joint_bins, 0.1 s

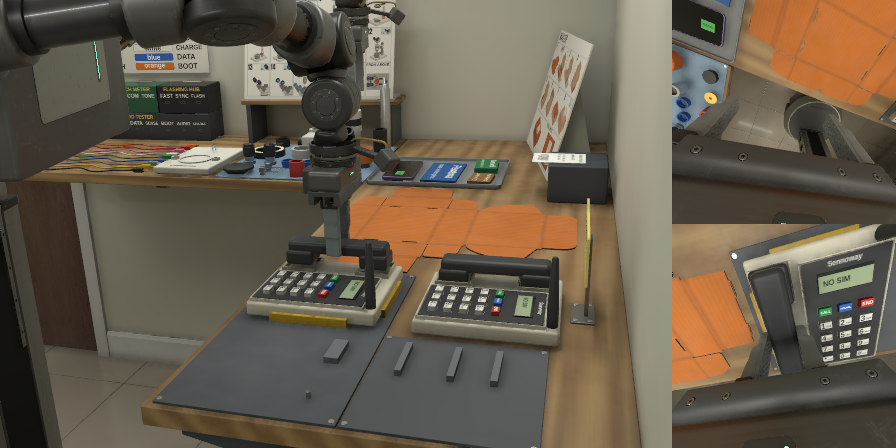R joints 98 0 -112 86 -69 10 5, 518 -20 867, 0 0 -100, -15 -99 0, 33. L joints -46 135 44 106 -71 25 143, 495 396 1029, 0 0 -100, 0 -100 0, 110. Torso joints 700. Base. Camera 691 -1047 1240, -16 94 -31, 99 15 -5

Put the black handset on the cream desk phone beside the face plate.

127 128 128 128 129 127 128 54 128 128 128 128 128 128 128 255 128 128 128 128
